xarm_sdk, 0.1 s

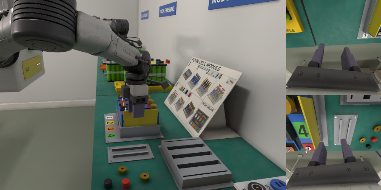R 490 -253 886, 0 0 -100, 23 -97 0, 40. L 460 200 989, 0 0 -100, -20 -98 0, 46. Base. Camera 413 -902 1164, 15 94 -32, 99 -15 2
right.set_servo_cartesian([489.9, -253.1, 885.6, -179.8, 0.2, 13.2])
right.set_gripper_position(360)
left.set_servo_cartesian([460.0, 199.7, 989.4, 180.0, -0.2, -11.6])
left.set_gripper_position(415)
base.move(0.0, 0.0, 0.0)

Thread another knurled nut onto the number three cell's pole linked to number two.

right.set_servo_cartesian([469.6, -307.4, 870.6, -179.8, 0.2, 37.7])
left.set_servo_cartesian([459.9, 199.3, 989.2, 180.0, -0.2, -11.6])
